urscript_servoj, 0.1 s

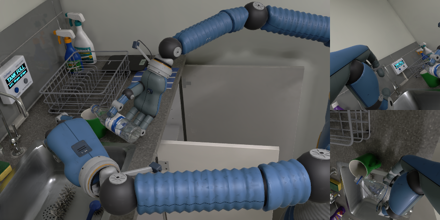R joints 109 -3 73 51 117 43 -14, 914 268 1021, 51 85 -14, 6 -20 -98, 56, tips 27 33 198, 37 114 199, 7 114 199, -22 115 193. L joints 111 49 64 39 6 -53 -81, 941 527 1115, 58 -47 -67, -52 42 -74, 25, tips 30 -40 176, 30 -110 178, 11 -70 119, -18 -64 106. Torso joints 69. Camera 489 1186 1719, 21 -80 -56, -98 -19 -10
servoj([1.9020, -0.0556, 1.2705, 0.8831, 2.0389, 0.7421, -0.2446]) # right
rq_move(162) # right
set_thumb([0.027, 0.033, 0.198]) # right
set_index([0.037, 0.114, 0.199]) # right
set_middle([0.007, 0.114, 0.199]) # right
set_ring([-0.022, 0.115, 0.193]) # right
servoj([1.9426, 0.8621, 1.1145, 0.6823, 0.1120, -0.9183, -1.4104]) # left
rq_move(214) # left
set_thumb([0.030, -0.040, 0.176]) # left
set_index([0.030, -0.110, 0.178]) # left
set_middle([0.011, -0.070, 0.119]) # left
set_ring([-0.018, -0.064, 0.106]) # left
set_torso([0.069])

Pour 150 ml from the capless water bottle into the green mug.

servoj([1.8929, -0.0533, 1.2918, 0.8677, 2.0602, 0.7575, -0.2587]) # right
rq_move(187) # right
set_thumb([0.028, 0.048, 0.196]) # right
set_index([0.037, 0.104, 0.198]) # right
set_middle([0.007, 0.109, 0.198]) # right
set_ring([-0.022, 0.113, 0.193]) # right
set_middle([0.011, -0.070, 0.120]) # left
